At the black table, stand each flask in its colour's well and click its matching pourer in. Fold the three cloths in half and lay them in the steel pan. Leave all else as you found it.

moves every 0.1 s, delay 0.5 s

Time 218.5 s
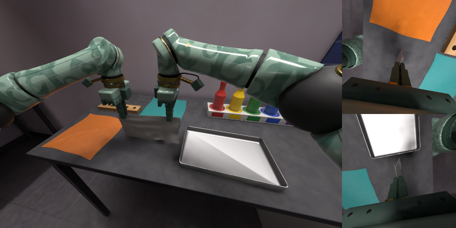C534 R504566333500600501481500402002e557521285 L459569341502600500520500598002e402535299

R501500500
hold
hold
L499500499500500500500
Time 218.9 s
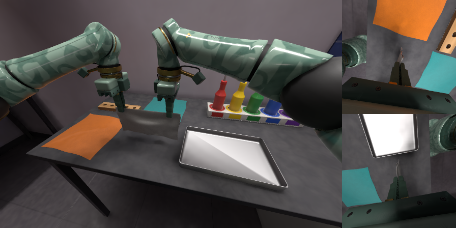C534 R504562332500600501481500402002e556519284 L459562341501600500520500598002e403531299

hold
hold
hold
hold
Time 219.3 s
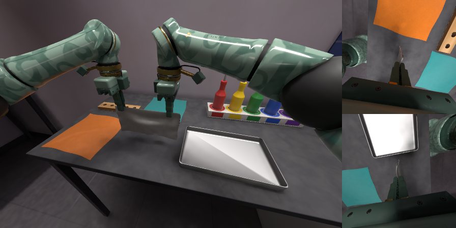C534 R504562332500600500481500402002e556519284 L459561341501600500520500598002e404530299

hold
hold
R504500500 L501500500
R507500500 L504500500
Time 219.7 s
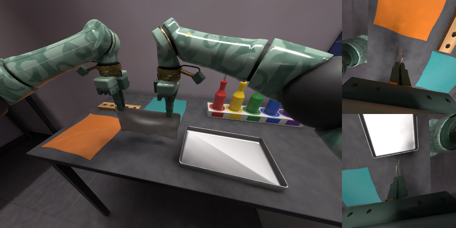C534 R504562332500600500481500402002e556519284 L459561341502600500520500598002e404530299

R512500500 L509500500
R516501499 L514500500
R521501499 L519500501
R525500499 L524500501500501501500
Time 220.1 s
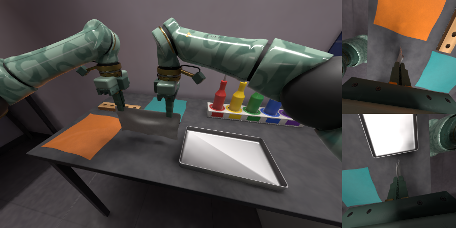C534 R504562332500600500481500402002e556519284 L459561341502600500520500598002e404530299

R530500500500501499500 L529500500
R535500499 L533500500
R539500499 L537501500e528501511
R541500499499501500500 L540501500501501500500
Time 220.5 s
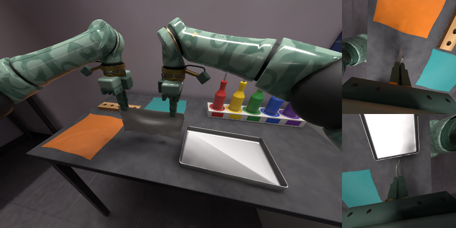C534 R508562333500600501481501402002e561518284 L462561341502600500521500598002e406530301

R542501500 L541501501
R542500499500501499500 L541500501
R543500499 L542500500
R543500499500501499500 L542500500501501500500
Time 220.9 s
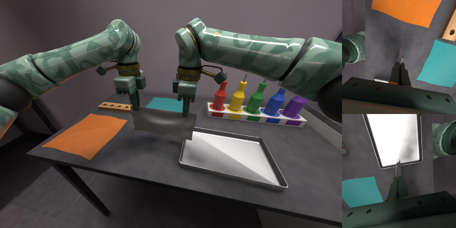C534 R520562332500600501480501402002e572518283 L474561341501600499521501598002e415528305

R542500499 L542500500
R541500499500501499500 L541500500
R542500499500502499500 L541500501501501501500
R541499499 L540501501
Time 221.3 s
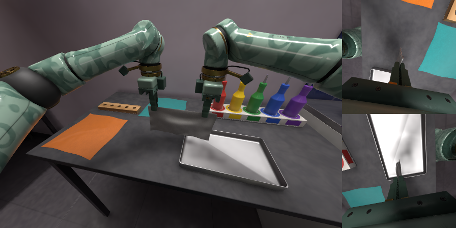C534 R537563332500600500479500402002e586518280 L492561342501600499522501597002e430527309

R539499499 L538501500
R535500499 L535500500
R531500499500501499500 L531500501501501500500
R527499499 L526500500
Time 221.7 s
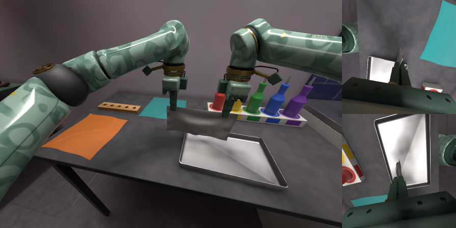C534 R555563332500600501478501402002e598518275 L510561342501600499523501597002e447526310

R521499499 L521501500
R516499499 L516500500
R512499500 L511500500
R508499500 L507500500
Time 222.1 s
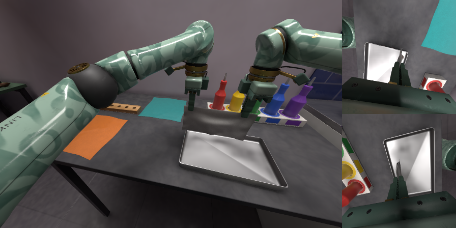C534 R571563332500600500477500403002e606519270 L526562342500600499524501597002e466526307

hold
R501500499 L500500500
hold
hold
